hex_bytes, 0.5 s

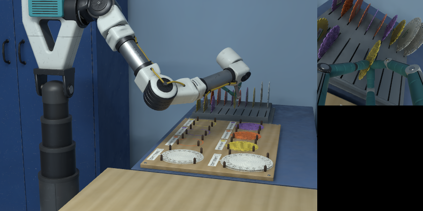R 336 394 1993, 23 61 76, 96 1 -29, 0, tips 0 -7 199, 5 3 199, -4 3 200. Base. Camera 1300, 0 22 98, 100 0 0

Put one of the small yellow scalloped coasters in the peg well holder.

7436D260A7DD7D7BF8EA38008287F27CD7E67E68277E77E6800800800
